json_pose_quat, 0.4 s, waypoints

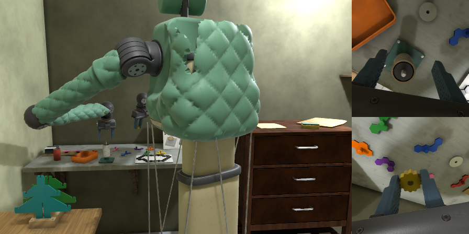R 766 -86 205, 30 7 -95, -30 95 -3, 30. L 764 145 156, 30 -4 -95, -14 -99 0, 69. Base. Camera -979 719 553, 83 -54 -15, -54 -84 0
{"right": {"position": [0.766, -0.086, 0.205], "rotation": [0.155, -0.153, 0.976, 0.010], "gripper": 0.030}, "left": {"position": [0.764, 0.145, 0.156], "rotation": [0.010, 0.985, -0.070, 0.155], "gripper": 0.069}, "base": [0.000, 0.000, 0.000]}

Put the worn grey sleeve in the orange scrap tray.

{"right": {"position": [0.767, -0.086, 0.205], "rotation": [0.152, -0.153, 0.976, 0.010], "gripper": 0.022}, "left": {"position": [0.744, 0.153, 0.103], "rotation": [0.010, 0.986, -0.069, 0.152]}}
